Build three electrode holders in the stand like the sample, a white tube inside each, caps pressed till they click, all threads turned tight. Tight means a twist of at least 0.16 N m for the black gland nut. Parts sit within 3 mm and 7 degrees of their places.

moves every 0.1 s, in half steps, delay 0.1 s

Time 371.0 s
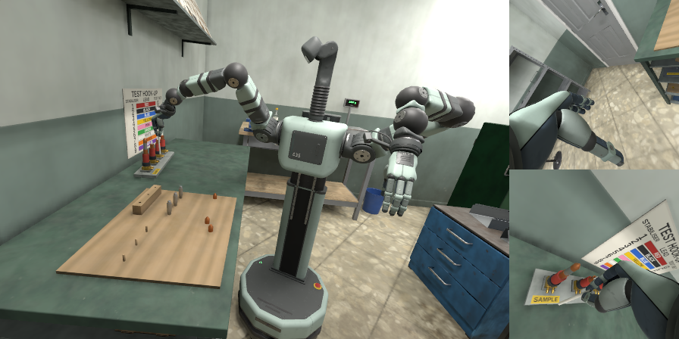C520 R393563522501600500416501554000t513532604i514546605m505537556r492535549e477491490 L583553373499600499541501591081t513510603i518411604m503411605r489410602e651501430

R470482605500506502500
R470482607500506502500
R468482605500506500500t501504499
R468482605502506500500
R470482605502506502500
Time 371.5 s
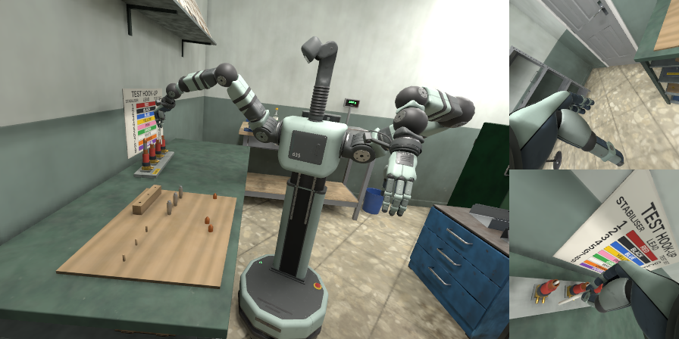C520 R383558552501600500419501559000t513531604i514546605m505537556r492535549e467493509 L582553373500600499541501591081t513510603i518411604m503411605r489410602e651501430

R470482605500506502500
R470484605500506500500
R468484607500506500500
R468484605500506502500
R475494590500506502500
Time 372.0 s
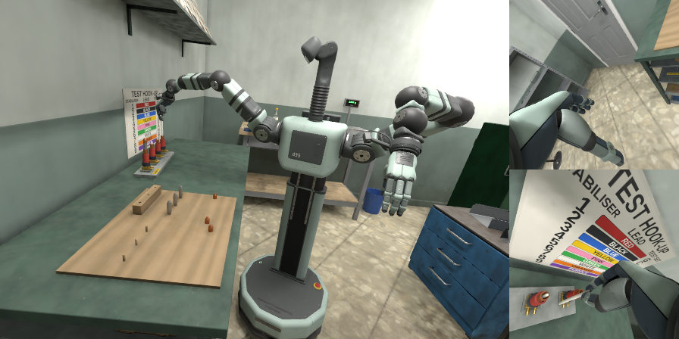C520 R374554580501600500422501563000t513531604i514546605m505537556r492535549e459502533 L582553373500600499541501591081t513510603i518411604m503411605r489410602e650501430

R483510564
R491514535
R499506514
hold
hold
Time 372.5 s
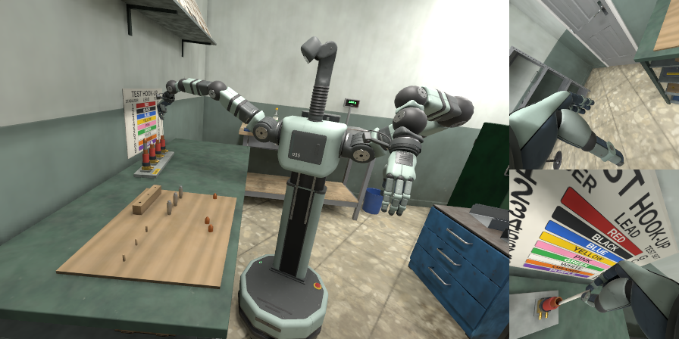C520 R371556589501600500423501564000t513531604i514546605m505537556r492535549e457508542 L582553373500600499541501591081t513510603i518411604m503411605r489410602e650501430

R502498502
R502500502500502500500
hold
R502498500
hold
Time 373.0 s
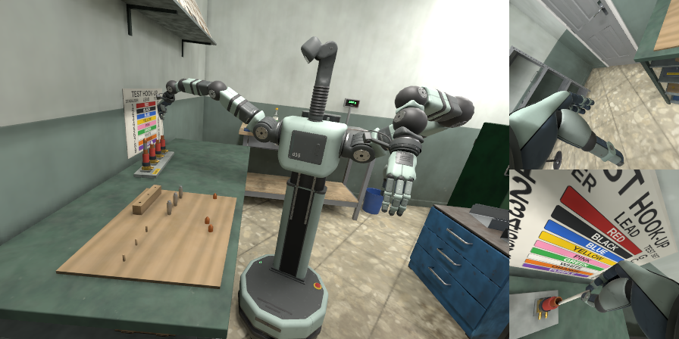C520 R371557589501600500424501565000t513531604i514546605m505537556r492535549e457509542 L582553373500600499541501591081t513510603i518411604m503411605r489410602e650501430

hold
R504502500503500508500
R504506498507500511500
R506506496505500510500
R504510498
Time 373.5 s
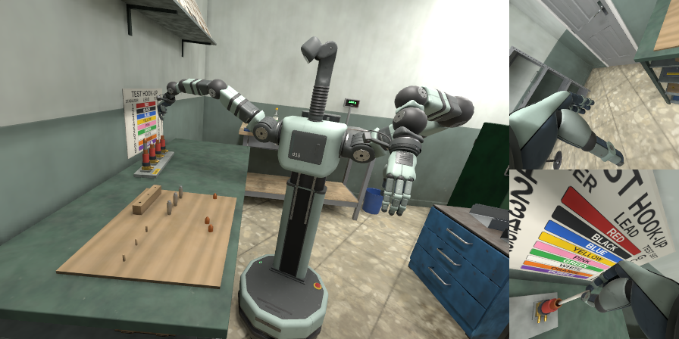C520 R371558588495600503424494565000t513531604i514546605m505537556r492535549e457506537 L582553373500600499541501591081t513510603i518411604m503411605r489410602e650501430

R502516502
R502524504
R502532502
R504538500
R504542500
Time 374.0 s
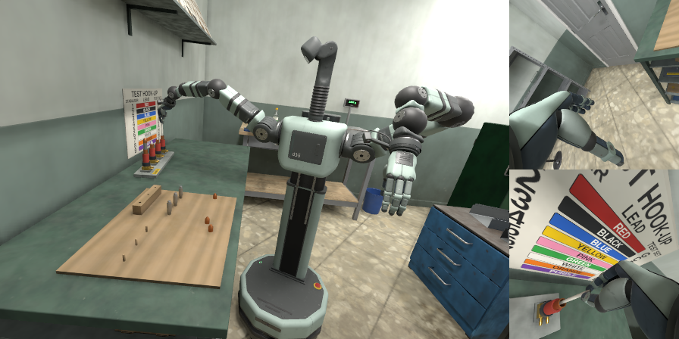C520 R371565588495600503424494565000t513531604i514546605m505537556r492535549e456508537 L582553373500600499541501591081t513510603i518411604m503411605r489410602e650501430

R504544500
R504542502
R504538502e487520493
R504532502
R504524502
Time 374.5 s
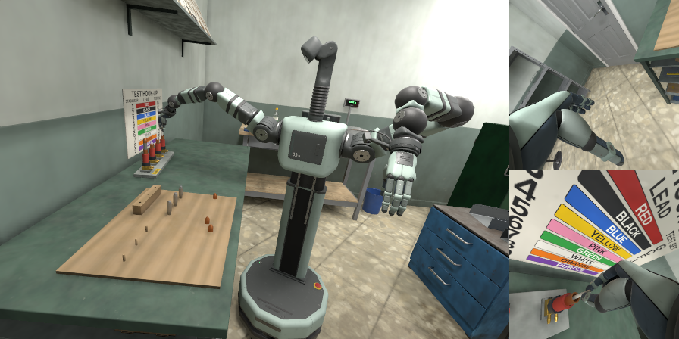C520 R372575588495600503424494565000t513531604i514546605m505537556r492535549e453512535 L582553373500600499541501591081t513510603i518411604m503411605r489410602e650501430

R502514500
R502510500
hold
R504500502
hold
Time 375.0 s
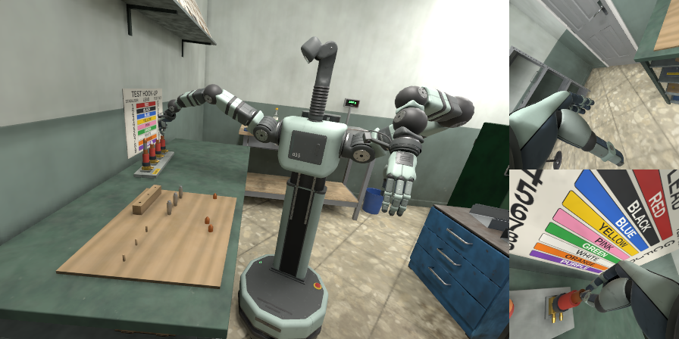C520 R372579588495600503424494565000t513531604i514546605m505537556r492535549e453513535 L582553373500600499541501591081t513510603i518411604m503411605r489410602e650501430

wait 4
R504498500
hold
hold
R504496502
hold
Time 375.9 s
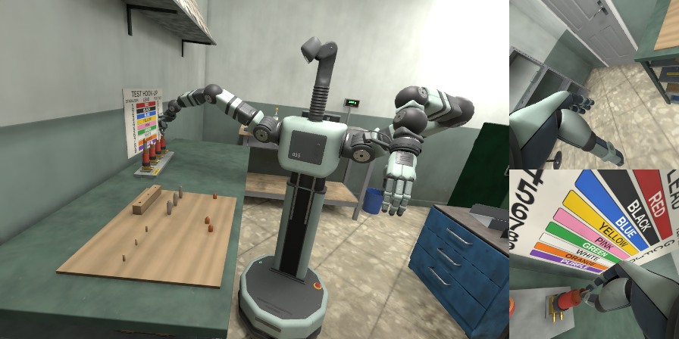C520 R372579588495600503424494565000t513531604i514546605m505537556r492535549e453513535 L582553373500600499541501591081t513510603i518411604m503411605r489410602e650501430

R504498502t500502499i500497499
R502502502t499500500i500499500
Rt500499500i500501500
Ri500501500
Rt500499500i500501500
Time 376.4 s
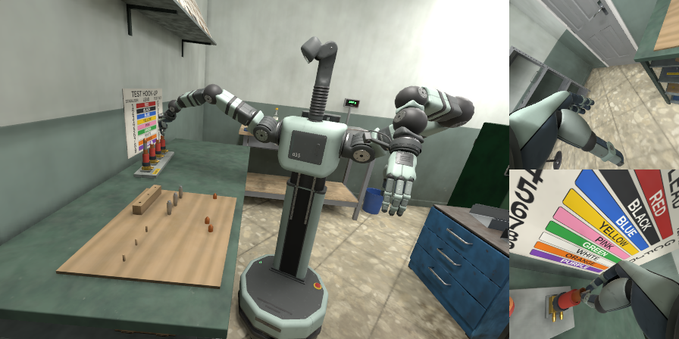C520 R372579588495600503424494565000t513530604i514547605m505537556r492535549e453513535 L582553373500600499541501591081t513510603i518411604m503411605r489410602e650501430

R504496500t500499500i500502500
R504490500t500495500i499505500
R504482502t500492500i499509500m500499503r500499503
R509474491t500489500i499511500r500499504
R520466472t500492500m500499503r500499504
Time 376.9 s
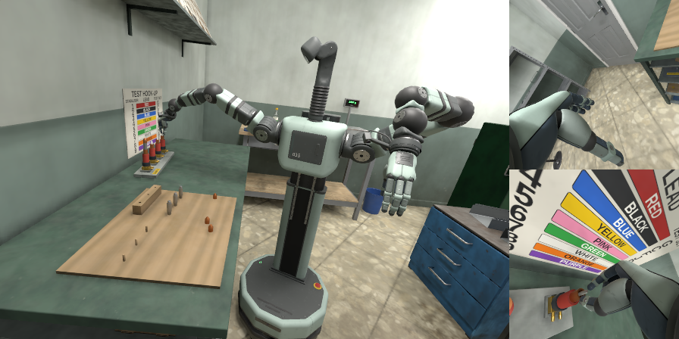C520 R373576588495600503424494565011t513522604i513556605m506537558r492534552e454511534 L582553373500600499541501591081t513510603i518411604m503411605r489410602e650501430

R527472458i500505500m500499503r500500503
R528488454r500500502
R523500464m500500502
R513502485m500501502
hold
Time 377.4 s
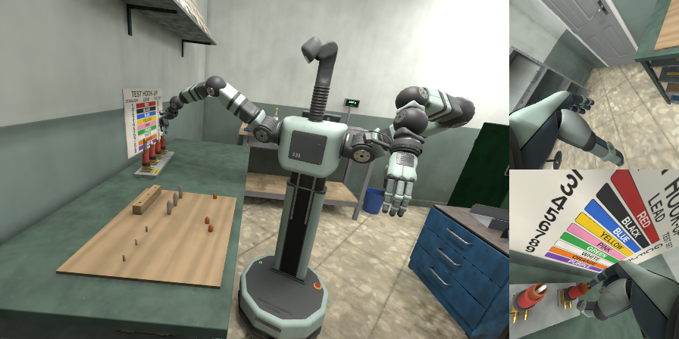C520 R378573578495600503424494565018t512518604i513561605m506536562r492534555e457504525 L582553373500600499541501591081t513510603i518411604m503411605r489410602e650501430

hold
hold
Ri500501500m500500501
Rt500494501i501508501m499501508
Rt500483501i503518501m498512529
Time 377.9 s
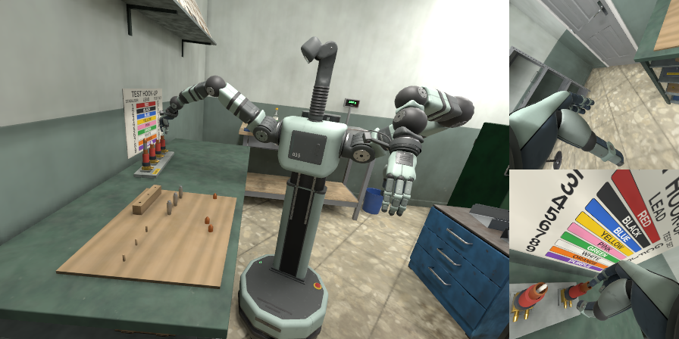C520 R378573578495600503424494565024t512515605i513566606m505536568r492534555e457504525 L582553373500600499541501591081t513510603i518411604m503411605r489410602e650501430

Rt500476500i504524499m499531539
Rt500479498i505517498m500548532
Rt500487497i505511498m501537514
Ri503505499m501522502
Rt500497499m501511499
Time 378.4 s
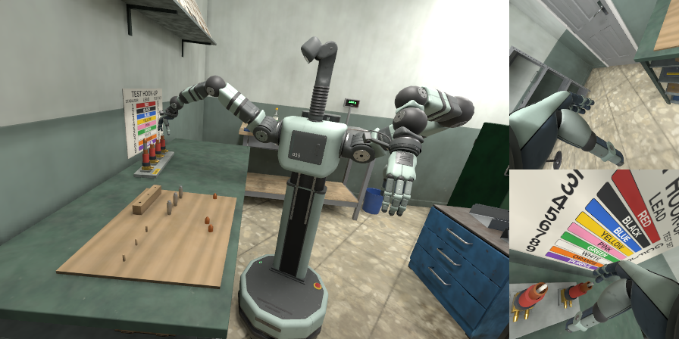C520 R378574578495600503424494565081t512490603i520589604m505585605r492534555e457504525 L582553373500600499541501591081t513510603i518411604m503411605r489410602e650501430

hold
hold
Rm500501500
hold
Re502496506
Re507490513
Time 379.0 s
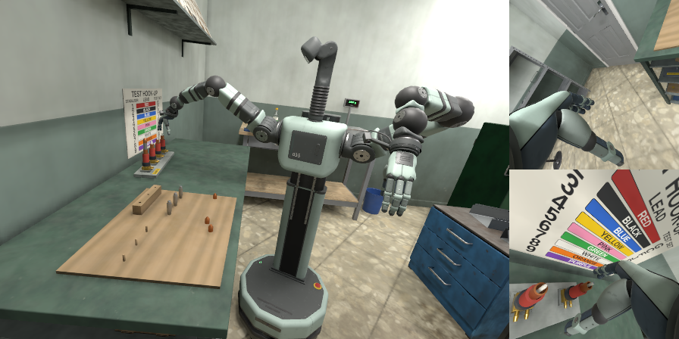C520 R378574578495600503424494565081t512489603i520589604m505590605r492534555e457503525 L582553373500600499541501591081t513510603i518411604m503411605r489410602e650501430

R506496496t500508502i500498501m500497501
R516488477500498500500t500511501i500494501m500493500
R530484453500496500500t500513501i500491501m500491500
R544494428500494500500t500512500i500490500m500490500
R555506411500492498500t500511500i500490500m500489500
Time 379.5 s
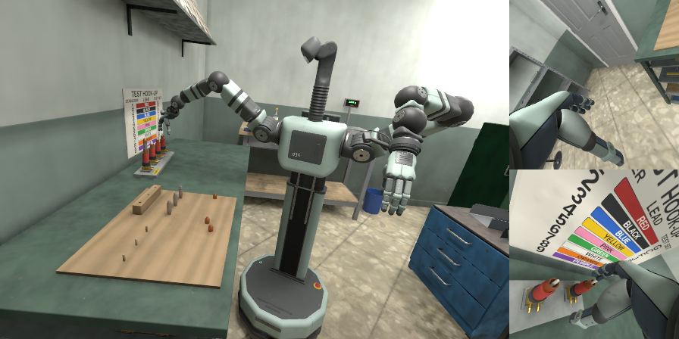C520 R383572569495600503422494563064t512503604i520579605m505580605r492534555e462497519 L582553373500600499541501591081t513510603i518411604m503411605r489410602e650501430

R557512407500490498500t500512500i500490500m500489500
R559514405500490498500t500512500i500490500m500489500
R559516407498492498500t500504500i500489500m500489500
R557516407498492498500t500503500i500490500m500495500
R557514407500492498500t500502500i500495500m500495500
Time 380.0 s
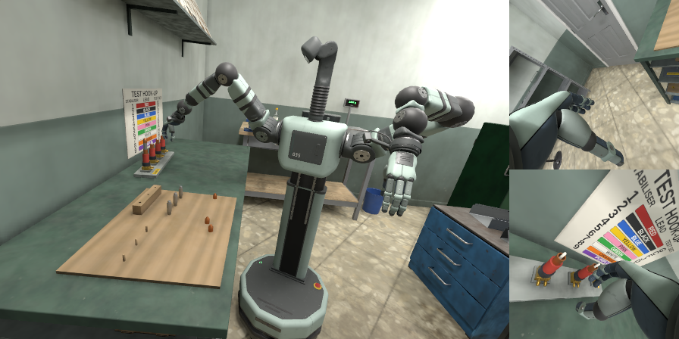C520 R399577542496600502417495556035t512515604i520562606m505564605r492534555e472490501 L582553373500600499541501591081t513510603i518411604m503411605r489410602e650501430

R557514405500492500500t500503500i500497500m500496500
R557514407498492500500t501504499i500497499m500496499
R557514407498492498500t500499500i500499500m500499500
R557514407500492498500t500499500i500501500
R557514407500492498500t500500501i500501500
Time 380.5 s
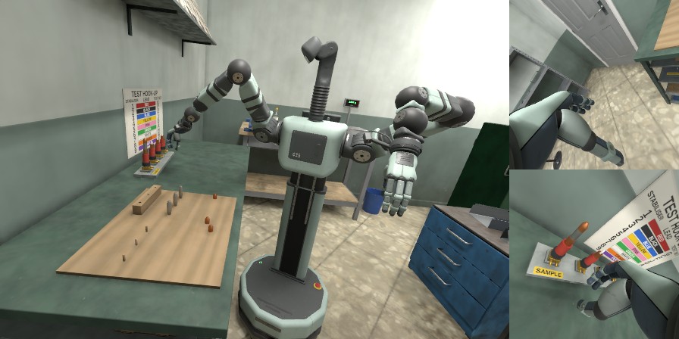C520 R412580519496600502413496550030t513517604i520560605m505561605r492534555e487488485 L583553373500600499541501591081t513510603i518411604m503411605r489410602e650501430

R557514405498492498500t500501500
R557514407498492498500
R557516407500490498500
R557516407500490498500
R555516407498492498500e557502481
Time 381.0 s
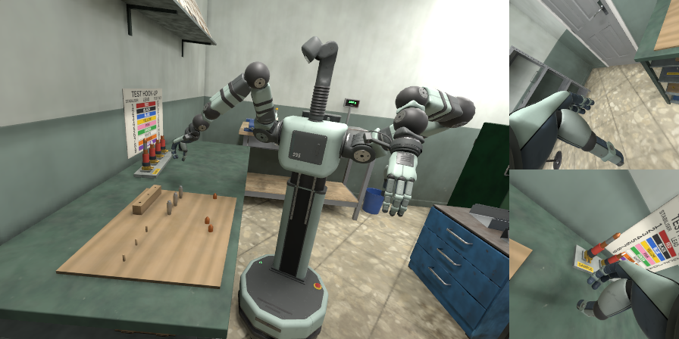C520 R429585491497600501409497542030t513518604i520560605m505561605r492534555e504491473 L583553373500600499541501591081t513510603i518411604m503411605r489410602e651501430

R555516409498492498500e540490503
R555514407500492498500e527484512
R555514405500492498500e517488511
R555516405500492498500e507492507
R557516405498490498500e496498504
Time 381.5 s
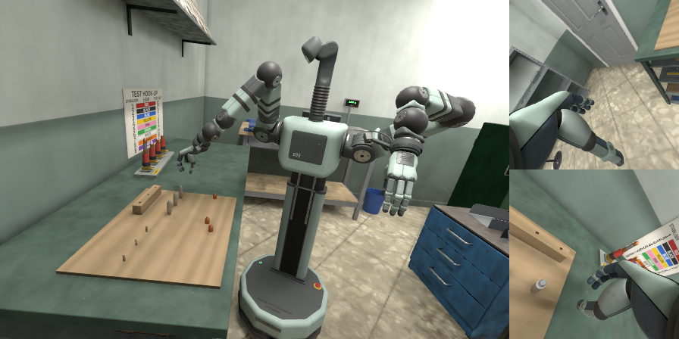C520 R442589469498600501407498536030t513518604i520560605m505561605r492534555e512488474 L583553373499600499541501591081t513510603i518411604m503411605r489410602e651501430

R557516405498490498500e488502499
R555514405500492498500e497512486
R555516407500492498500e500520476
R557516407500492498500e500526472
R557516405500492498500e496530470
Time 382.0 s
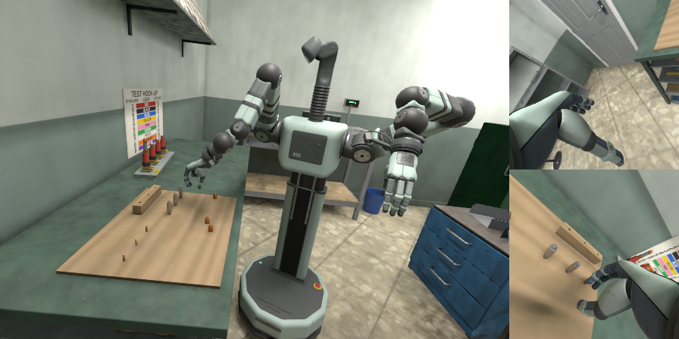C520 R457593444499600501404499529030t513518604i520560605m505561605r492534555e511491471 L583553373499600499541501591081t513510603i518411604m503411605r489410602e651501430

R557516405500490498500e495536466
R555516407498490500500e499540464
R555514409498492500500e505546459
R555516409500492498500e507554457
R549518416500492498500e505558457
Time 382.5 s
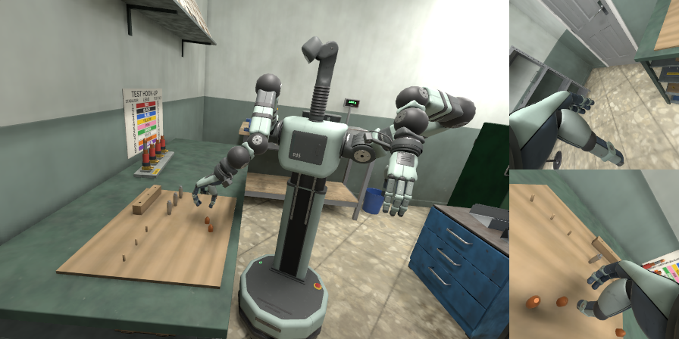C520 R472597418500600501402500521030t513518604i520560605m505561605r492534555e512502462 L583553373499600499541501591081t513510603i518411604m503411605r489410602e651501430

R535526441500494498500e501556464
R521528466e502544474
R509520487498498500500
hold
hold
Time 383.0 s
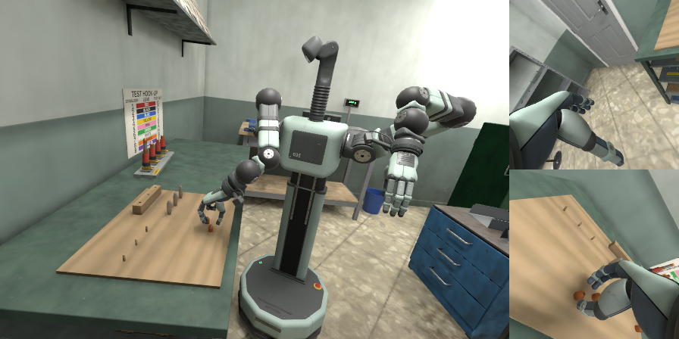C520 R477602409501600500402501518030t513518604i520560605m505561605r492534555e512510456 L583553373499600499541501591081t513510603i518411604m503411605r489410602e651500430

hold
hold
hold
R496500502
R494500504
hold
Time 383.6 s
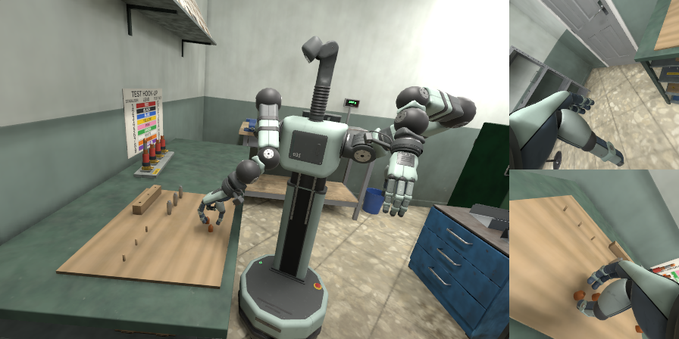C520 R477602409501600500402501518030t513518604i520560605m505561605r492534555e512510456 L583553372499600499541501591081t513510603i518411604m503411605r489410602e651500430

hold
R498498502
hold
R500502504t500502500i500498500m500497500
R500510504t500504500i500496500m500495500
R502518504502498500500t500504500m500495500
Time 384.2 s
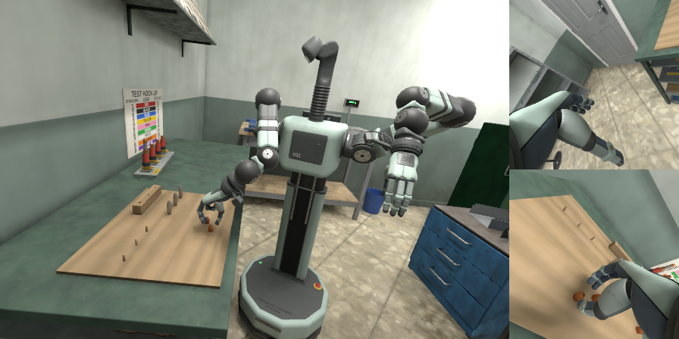C520 R476603409501600500402501518026t513520604i520559605m505558605r492534555e512510456 L583553373499600499541501591081t513510603i518411604m503411605r489410602e651500430

R500524504t500504500i500496500m500495500e489526489
R500526504t500504500i500496500m500495500e485526489
R498520504i500496500m500495500e489522491
R500512502t500503500i500496500m500495500
Rt500504500i500496500m500495500
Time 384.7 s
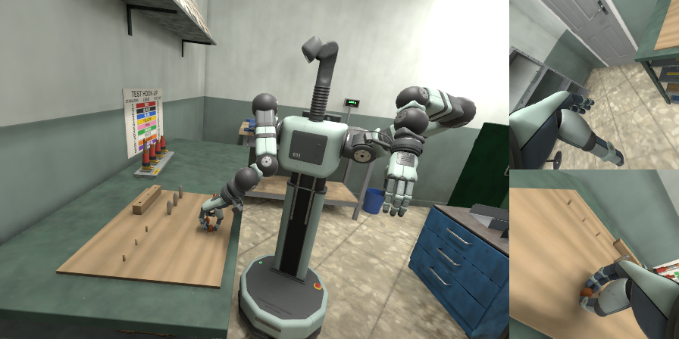C520 R477609409501600501402501517014t513525604i520553605m505551606r492534555e510515454 L583553373499600499541501591081t513510603i518411604m503411605r489410602e651501430

Ri500496500m500494500
Rt500499500i500496500m500500499
Rt500502500i500499500m500498499
Rt500507498i500499499m500497498
Rt501511497i499498499m500495498r500500497
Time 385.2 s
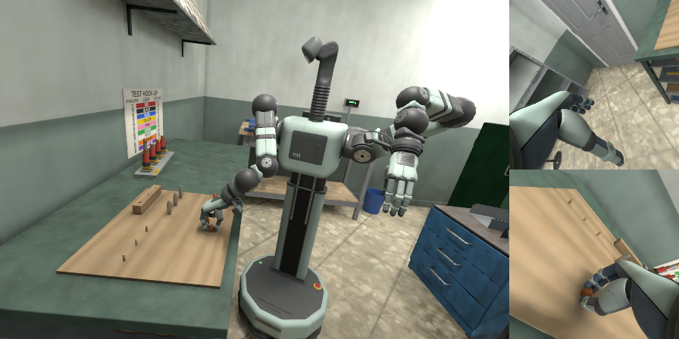C520 R477609409501600501402500517010t513527605i520550605m505548605r492534555e510515454 L583553373499600499541501591081t513510603i518411604m503411605r489410602e651501430

Rt500508498m500496499
R498498504t500508498i499497499m500496498
R498496504t500507498r500500498
R498490504r500500498
R496478504r500500498
